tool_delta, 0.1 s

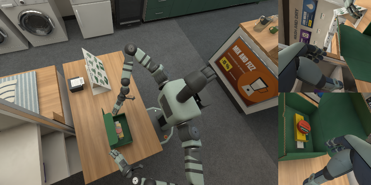R -72 1041 318, -7 100 -1, -47 -4 -88, 81, tips 13 -10 103, 18 89 104, 3 94 105, -11 90 102. L -64 912 -33, -53 83 16, 44 43 -79, 66, tips 13 0 105, 18 -79 106, 3 -79 106, -11 -79 102. Base. Camera 1197, 8 91 41, 100 -9 0

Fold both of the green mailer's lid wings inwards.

R467494464484498475499t500499501i500501500m500496500r500500500 L500492508508503514514t500510499i500491498m500490500r500491500 B500500500
